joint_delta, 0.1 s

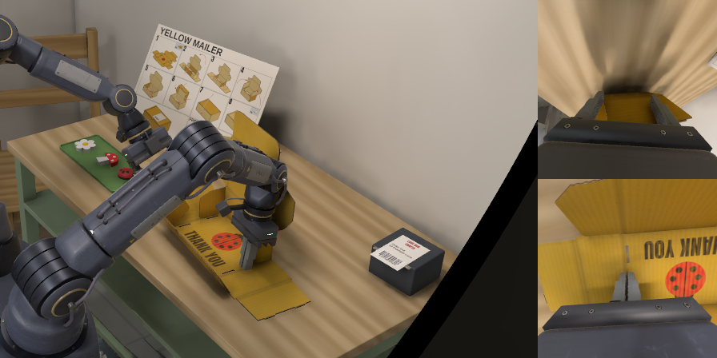R joints -4 54 5 75 -23 66 26, 537 -143 16, -17 1 -99, 9 100 0, 2. L joints 39 42 42 98 -18 35 -88, 532 165 70, 25 -55 -79, 96 7 26, 83. Torso joints 463. Base. Camera -440 -1343 1161, 56 65 -51, 78 -62 7

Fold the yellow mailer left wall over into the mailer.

R504515498502500490500498 L452431473584483428568515 T499 B500500500
